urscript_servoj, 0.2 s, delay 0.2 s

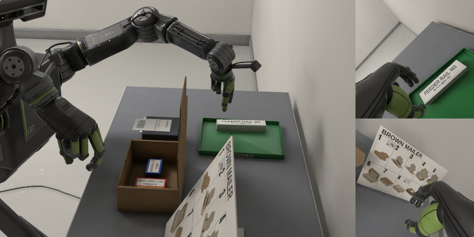R joints 116 68 -68 96 -93 103 -153, 439 -379 1146, 0 0 -100, 100 0 0, 34, tips 15 23 125, 24 71 125, 6 71 125, -10 40 66, -22 39 59. L joints 118 30 -126 67 90 -103 122, 564 354 957, -2 -1 -100, 12 -99 1, 46, tips 15 -16 124, 23 -77 126, 6 -77 126, -10 -40 66, -22 -39 59. Torso joints 306. Base. Camera 913 -1204 1723, -28 84 -46, 95 32 1
servoj([2.0313, 1.1788, -1.1817, 1.6710, -1.6212, 1.7940, -2.6675]) # right
rq_move(166) # right
set_thumb([0.015, 0.023, 0.125]) # right
set_index([0.024, 0.071, 0.125]) # right
set_middle([0.006, 0.071, 0.125]) # right
set_ring([-0.010, 0.040, 0.066]) # right
set_little([-0.022, 0.039, 0.059]) # right
servoj([2.0578, 0.5319, -2.1971, 1.1669, 1.5747, -1.7934, 2.1234]) # left
rq_move(133) # left
set_thumb([0.015, -0.016, 0.124]) # left
set_index([0.023, -0.077, 0.126]) # left
set_middle([0.006, -0.077, 0.126]) # left
set_ring([-0.010, -0.040, 0.066]) # left
set_little([-0.022, -0.039, 0.059]) # left
set_torso([0.306])
set_base([0.000, 0.000, 0.0000])

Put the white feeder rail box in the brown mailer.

servoj([2.0321, 1.1800, -1.1809, 1.6721, -1.6197, 1.7953, -2.6670]) # right
rq_move(165) # right
set_ring([-0.010, 0.040, 0.067]) # right
set_little([-0.021, 0.039, 0.060]) # right
servoj([1.8544, 0.3656, -2.1950, 0.6491, 1.5657, -1.7760, 1.9894]) # left
rq_move(134) # left
set_thumb([0.015, -0.017, 0.124]) # left
set_ring([-0.010, -0.040, 0.065]) # left
set_little([-0.021, -0.039, 0.059]) # left
